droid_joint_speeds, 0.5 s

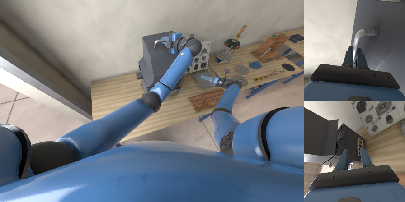R joints 44 36 51 70 -85 131, 643 -464 260, 70 63 -35, 32 -71 -63, 36. L joints -45 57 62 -66 -84 144, 713 -121 539, 84 45 -31, -31 -8 -95, 14. Torso joints 718. Base. Camera 101 -5 905, 47 -3 -88, -6 -100 0

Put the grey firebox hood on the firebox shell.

[0.00, 0.00, 0.00, 0.00, 0.00, 0.00, 0.61, 0.03, 0.04, -0.15, -0.01, 0.05, 0.09, 1.00, 0.000, 0.000, 0.000, 0.000]
